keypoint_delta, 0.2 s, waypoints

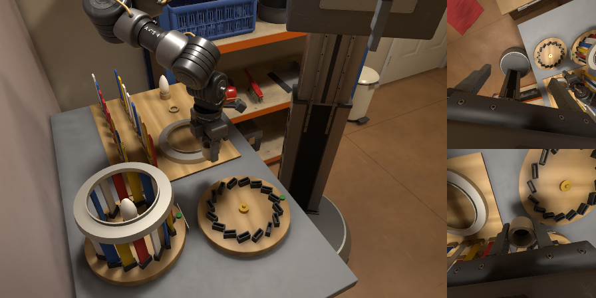R -36 600 633, 0 100 0, 52 0 -85, 40. L 288 213 460, 0 100 0, -99 0 14, 110. Base. Camera 759, 0 68 73, 100 0 0

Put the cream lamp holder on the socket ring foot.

R544516455493501484506501516 L500500500501500500501500500 B500500500
